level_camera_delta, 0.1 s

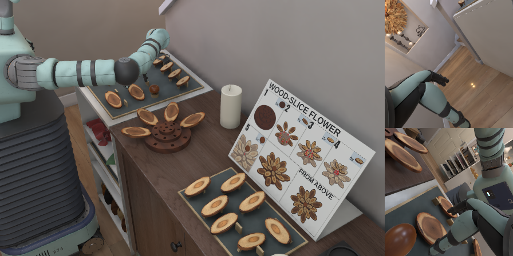R -238 926 1467, -13 98 12, -83 -4 -56, 77, tips 13 -6 104, 17 81 107, 3 86 105. L -847 1008 1884, 1 100 0, -85 0 -52, 81, tips 13 10 103, 18 -89 104, 3 -90 105. Base. Camera 1816, -1 62 78, 100 1 0

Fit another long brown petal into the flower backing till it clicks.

R498514502500500500495t500504500i500502499m500496500 L500500500t500500500 B500500500
